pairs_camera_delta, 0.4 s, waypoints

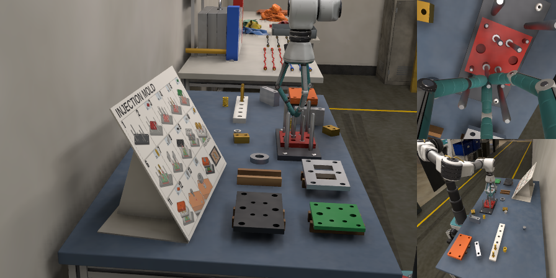R 249 -77 1494, -1 95 33, 96 9 -25, 3, tips 0 -5 199, 8 5 199, -7 5 199. Base. Camera 532, 1 -94 -33

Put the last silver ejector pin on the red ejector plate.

position x=-1 y=+7 z=+1 rotation rx=+0.0 ry=+0.0 rz=+0.1 grip=-3 thumb thumb_x=+0 thumb_y=+7 thumb_z=-3 index index_x=-14 index_y=-5 index_z=-6 middle middle_x=+14 middle_y=-5 middle_z=-6 | base forward=+0 left=+0 turn_left=+0.0
